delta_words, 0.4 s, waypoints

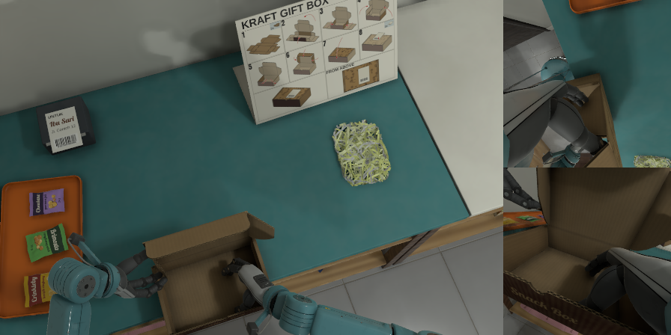R -43 1317 227, -49 86 -10, -29 -6 96, 74, tips 15 1 125, 21 92 126, 4 90 126. L -195 1164 257, 74 39 55, 12 -88 47, 87, tips 15 4 124, 21 -97 125, 4 -97 125. Base. Camera 1338, 0 93 38, 100 0 0

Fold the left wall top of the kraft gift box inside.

R right 1 up 26 near 1 tipnear 3 open 10t500495500i500504500m498507500 L left 38 up 6 near 5 tipaway 4 cw 8 tipleft 23 close 3t500499499i500501500m500501500 B500500500
